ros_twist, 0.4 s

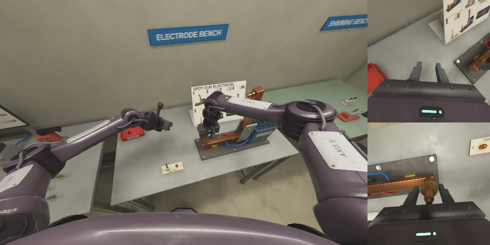R 542 -119 135, 0 -1 -100, -22 98 -1, 52. L 598 113 194, 58 -27 -77, -42 -91 0, 36. Base. Head 2 50. Camera 135 3 764, 64 2 -77, 3 -100 0

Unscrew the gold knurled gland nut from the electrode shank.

right_twist: {linear: {x: -0.002, y: 0.001, z: 0.000}, angular: {x: 0.01, y: -0.02, z: -2.11}}
right_gripper: {position: 0.052}
left_twist: {linear: {x: 0.000, y: 0.000, z: 0.000}, angular: {x: 0.00, y: 0.00, z: 0.00}}
left_gripper: {position: 0.036}
cmd_vel: {linear: {x: 0.000, y: 0.000}, angular: {z: 0.000}}
head: {pan: 0.00, tilt: 0.00}
